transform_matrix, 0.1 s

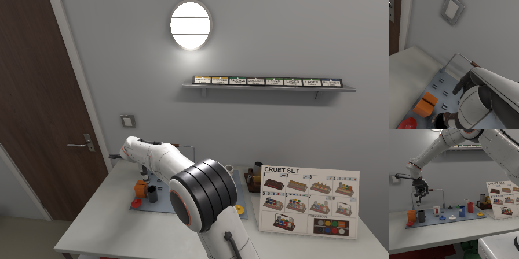R 658 449 148, -1 -1 -100, 100 -4 -1, 36, tips 22 27 176, 22 107 178, 9 61 105, -14 57 94, -30 56 84. Base. Camera 32 166 784, 87 7 -49, 8 -100 0
matrix: 0.043 0.999 -0.013 0.658 0.999 -0.044 -0.014 0.449 -0.014 -0.012 -1.000 0.148; gripper: 0.036; thumb: 0.022 0.027 0.176; index: 0.022 0.107 0.178; middle: 0.009 0.061 0.105; ring: -0.014 0.057 0.094; little: -0.030 0.056 0.084
base: 0.000 0.000 0.000

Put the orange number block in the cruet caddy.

matrix: 0.037 0.999 -0.011 0.649 0.999 -0.037 -0.008 0.487 -0.009 -0.011 -1.000 0.143; index: 0.022 0.106 0.178; ring: -0.014 0.057 0.093
